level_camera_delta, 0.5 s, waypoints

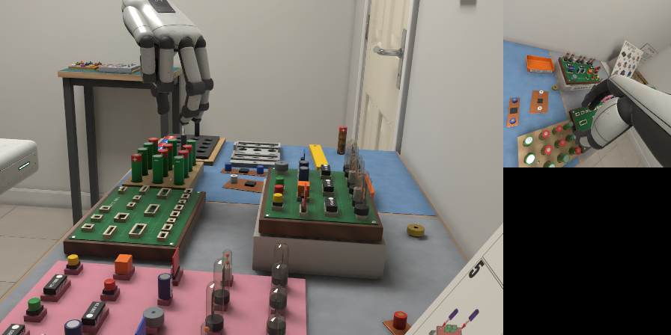R -119 180 879, 0 100 0, 64 0 -77, 63, tips 22 21 177, 34 103 178, 9 107 178, -14 57 94, -30 55 85. Base. Camera 338, 1 31 95, 100 -4 0

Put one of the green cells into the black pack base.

R499502499500500500465t500521500i500486500m500483500l501500500 B500500500
